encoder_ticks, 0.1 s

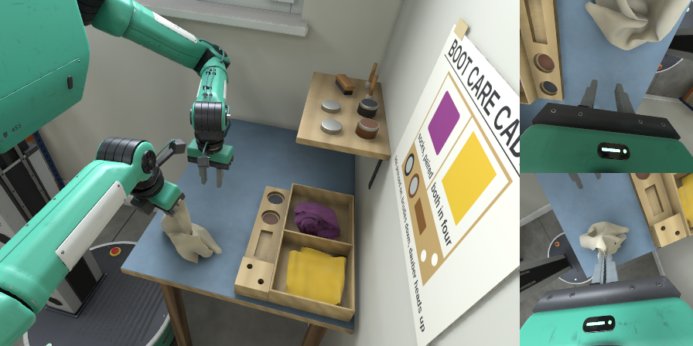R joints 66 38 -91 128 -121 71 16, 403 -40 197, 9 32 -94, 97 -25 0, 2. L joints 47 39 -72 119 56 -95 -17, 434 140 135, 0 0 -100, -100 -1 0, 34. Torso joints 780. Base. Camera 671 -447 731, -13 74 -66, 97 23 7
2799,2476,1012,3510,677,2854,2235,2,2578,2494,1224,3403,2683,964,1860,34,780,0,0,2048

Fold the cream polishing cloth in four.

2811,2504,1047,3529,723,2810,2182,0,2578,2493,1224,3403,2683,963,1860,34,780,0,0,2048
